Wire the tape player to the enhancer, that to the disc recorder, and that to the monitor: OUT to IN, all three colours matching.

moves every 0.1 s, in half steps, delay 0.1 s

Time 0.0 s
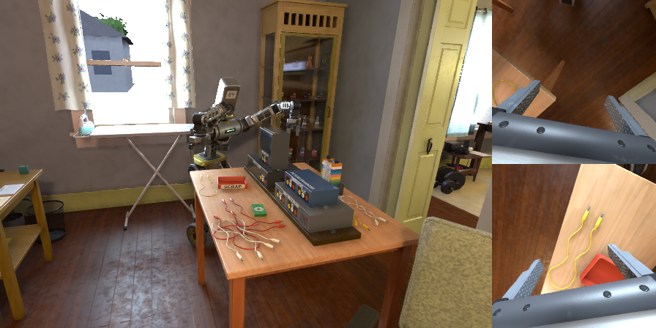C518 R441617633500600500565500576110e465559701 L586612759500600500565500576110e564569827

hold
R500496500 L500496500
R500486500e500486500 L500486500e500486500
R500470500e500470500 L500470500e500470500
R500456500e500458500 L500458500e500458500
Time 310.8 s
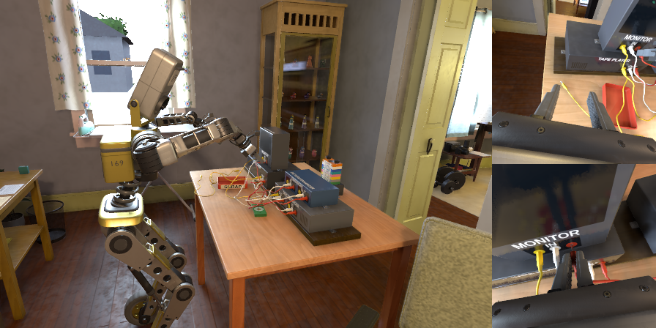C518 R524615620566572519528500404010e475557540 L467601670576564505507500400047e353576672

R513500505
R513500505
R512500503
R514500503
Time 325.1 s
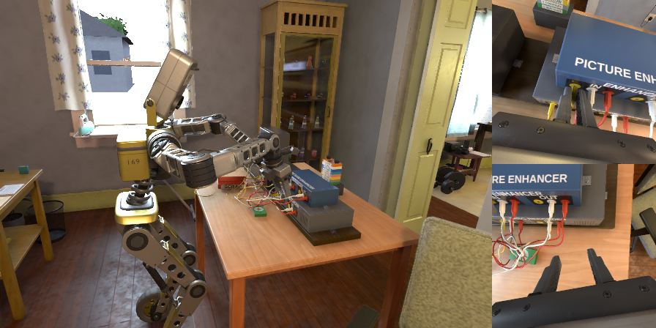C518 R536606501532593520552500415046e469564439 L545618557566573520529500404010e469563604

L523500508
hold
L517500506
L513500505
L508500503
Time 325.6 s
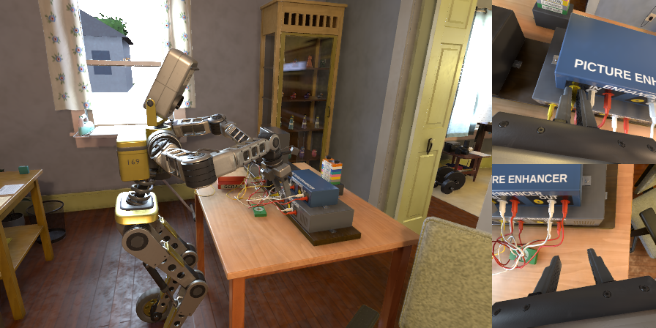C518 R536606501532593520552500415046e469564439 L546618557566573520528500404010e469563604

L506500501
L502500502
L498500500
hold
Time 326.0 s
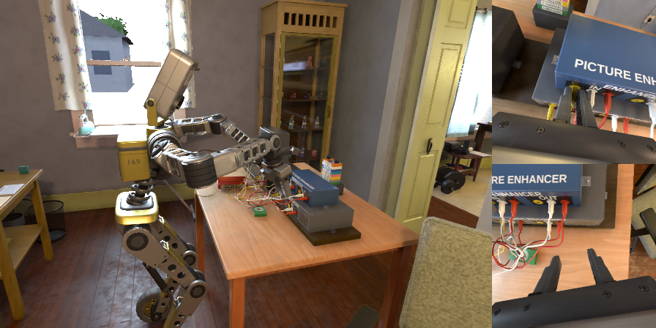C518 R537607501532593520552501415046e469564439 L546618557567572520528500404010e469563604

hold
L498498500500500500500
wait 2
L498498500500500500510
hold
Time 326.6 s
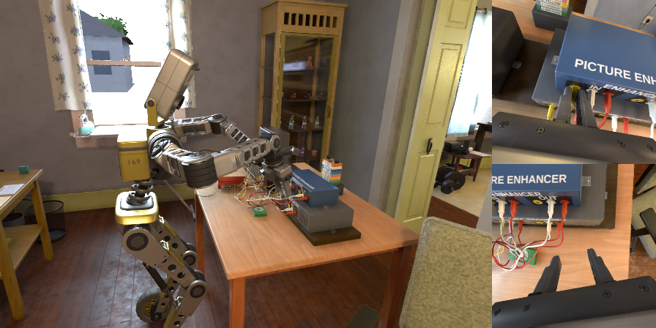C518 R537607501532593520552501415046e469564439 L546618557567571519528500404010e469563605

hold
hold
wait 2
L487488495
L473472493
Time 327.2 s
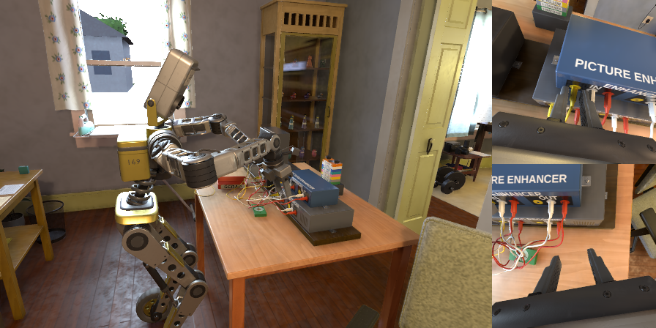C518 R537607501532593520552501415046e469564439 L546617557567571519528500404020e469562605

L457456496
R498500502 L448450505
R492500517500496498500 L443456532500502502500
R481502536500492496500 L444464564499504506504
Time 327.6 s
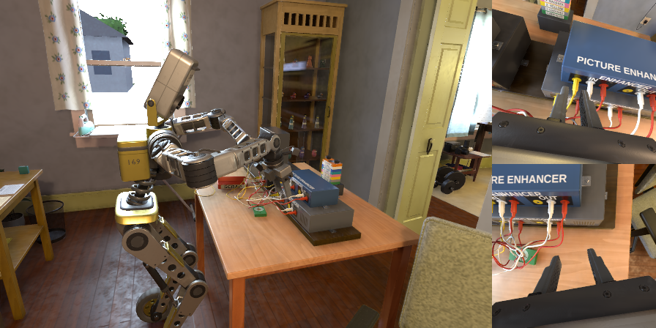C518 R536607501532593520552501415046e469564439 L538609557568571519528500404020e467556609

R468502561502486496500 L450474587499506506500e472462601
R458504579504482496500 L455484597499506506500
R451506589504480496500 L456488601499506506500
R449506595506478495500e529470527 L458488603499504506504
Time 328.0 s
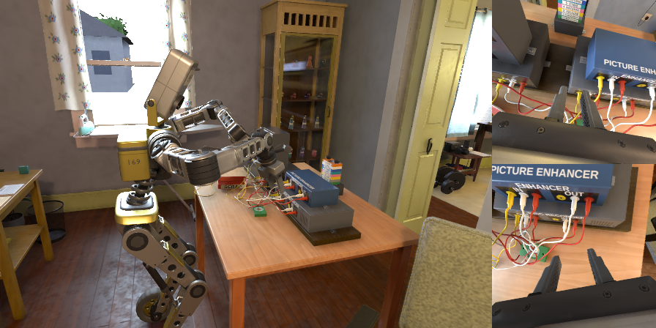C518 R530607513533591524560500420046e471562440 L527603573566573516524500403024e462548629

R448504600505476493500 L458488603499504506500
R447504598505478493500 L458488601499506508500
R447506598506478495500 L458488599499506506500e427498590
R447506598506478495500 L458488601501506506505e420500582
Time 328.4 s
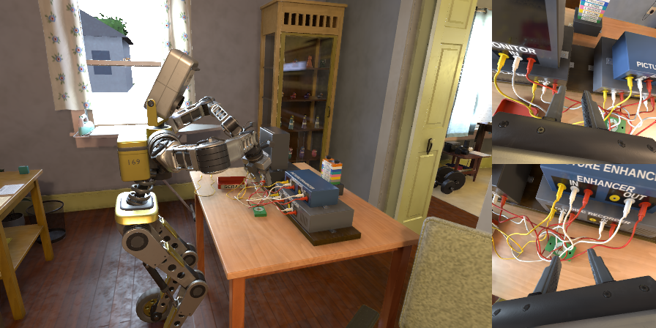C518 R519608533532589532572499430046e478556447 L517600594563576512520499402028e449547651

R445504598508476497500 L458488601501506506500e413506577
R447504596508476497500 L458488601499504506500e410514569
R447506596508478495500 L458488599499504506500e408518561
R445504598508478495500 L458488599501506506504
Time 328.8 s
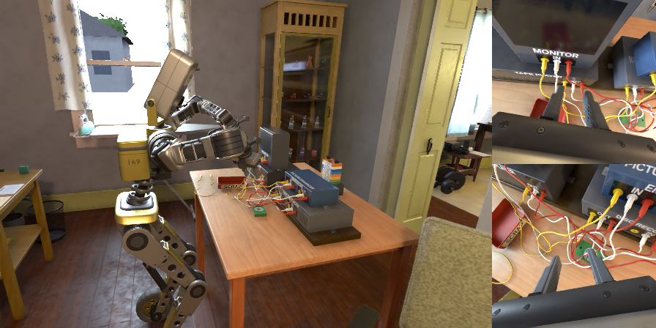C518 R508610554528587541583500444046e488549460 L508598616561579509516499401033e431548668

R445504598508478497500e537478589 L458486601501506506500
R447504596506478497500e531482593 L458486601499506506500
R447504598508478497500e527488594 L458486601499504506500
R445506598508478497500e524496596 L458486599501504506504
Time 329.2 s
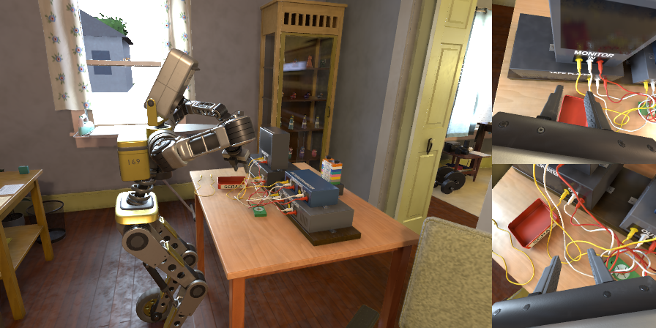C518 R496611575523584549591500458046e496544480 L499595637558581506511499401037e410554678

R445504596508478497500e517502595 L458488599501506506500
R445504596508476497500e511506593 L458488601501506506500
R445504596508476497500e505510594 L458488601501506506500
R445504596508478499500e501512592 L460486598501506506504
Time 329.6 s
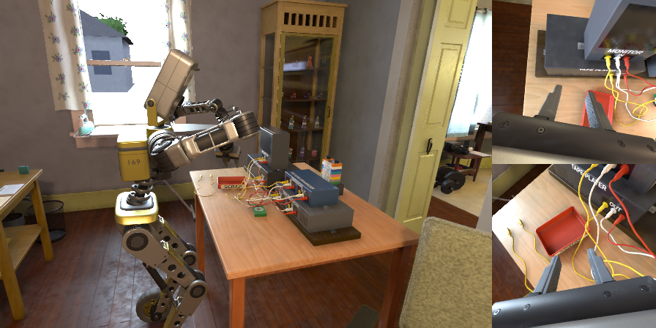C518 R483612598515580558597500476046e500544506 L488592661554584503507499400041e390562681

R445506596508478499500e495516591 L459486595501506506500
R445504596508478499500e489516588 L463488588501504506500
R445504596508478499500e484520584 L471492567500504504500
R445504596508478499500e480524582 L480494546
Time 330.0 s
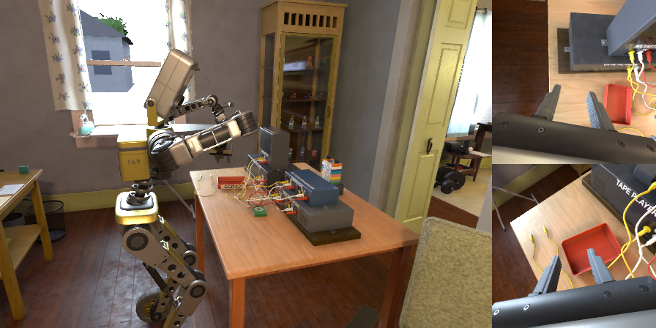C518 R472613616507577563599500490046e498547520 L481589678551586501504499400045e384565681

R447514592508478499500e478530581 L492496523
R449524590508478501500e475536577 L499498508502500502500
R456546579508480501500e475548571
R463568568506484499500 L500502498
